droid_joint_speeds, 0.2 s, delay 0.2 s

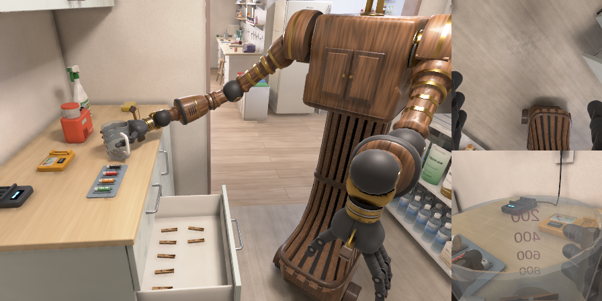R joints 14 45 56 -36 20 167, 686 -659 446, 99 -7 -12, -7 -100 0, 86, tips 0 -58 145, 23 46 147, 0 46 147, -23 45 147. L joints 50 0 58 0 -108 90, 699 237 442, 0 0 -100, 0 -100 0, 126, tips 0 76 145, 23 -74 147, 0 -74 147, -23 -74 147. Torso joints 779. Camera 1178 305 922, -69 -56 -46, -64 77 2

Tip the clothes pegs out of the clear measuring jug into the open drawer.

[-0.05, 0.02, 0.06, 0.05, -0.03, -0.01, 0.52, 0.000, 0.013, -0.003, 0.000, -0.023, -0.003, 0.000, -0.021, -0.003, 0.000, -0.026, -0.002, 0.00, 0.00, 0.01, 0.00, 0.00, 0.00, 0.00, 0.000, 0.000, 0.000, 0.000, 0.000, 0.000, 0.000, 0.000, 0.000, 0.000, 0.000, 0.000, 0.000]
